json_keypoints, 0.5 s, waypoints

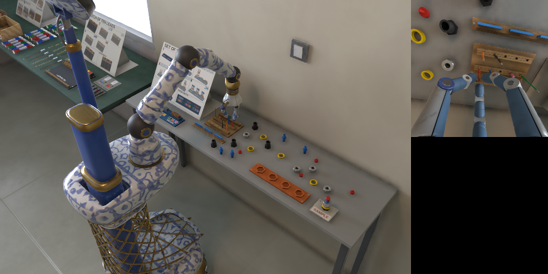R 551 -71 868, -1 0 -100, 35 94 -1, 13, tips 0 -15 147, 13 7 146, -13 7 146. Base. Camera -623 -1099 2099, 52 55 -66, 70 -72 -4
{"arm": {"points": [552.4, -70.8, 988.0, 545.7, -86.8, 868.2, 557.2, -55.9, 867.9], "thumb": [0.0, -14.6, 146.8], "index": [12.6, 7.1, 146.3], "middle": [-12.6, 7.1, 146.4]}, "base": [0.0, 0.0, 0.000]}

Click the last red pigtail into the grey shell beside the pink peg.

{"arm": {"points": [552.9, -70.5, 956.4, 546.6, -86.5, 836.5, 557.9, -55.9, 836.3], "thumb": [0.0, -13.2, 146.8], "index": [11.7, 6.7, 146.4], "middle": [-11.6, 6.6, 146.4]}}
